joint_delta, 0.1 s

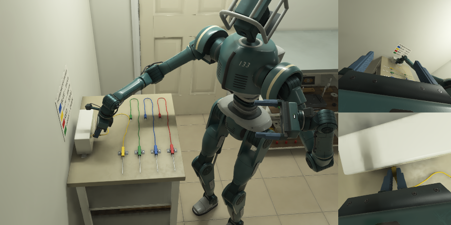R joints 53 27 -45 58 -149 76 51, 646 -323 50, 35 -22 -91, -52 -85 0, 12. L joints 3 47 54 128 -68 76 3, 352 338 461, 72 -69 -7, -64 -69 34, 110. Torso joints 488. Base. Camera 1094 806 1144, -48 -61 -63, -80 60 3

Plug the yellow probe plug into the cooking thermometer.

R509497492479502483496488 L501502495499498497500500 B500500500
